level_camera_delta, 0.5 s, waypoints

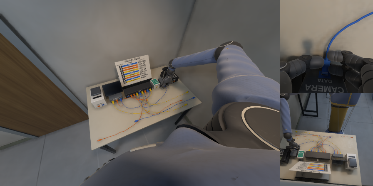R 324 910 803, -3 100 3, -90 -1 -43, 6, tips 0 -16 158, 15 10 160, -15 15 160. Base. Camera 937, 0 79 61, 100 0 0

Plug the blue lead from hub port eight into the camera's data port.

R498499506500500500494t500516489i500487492m500485492 B500500500
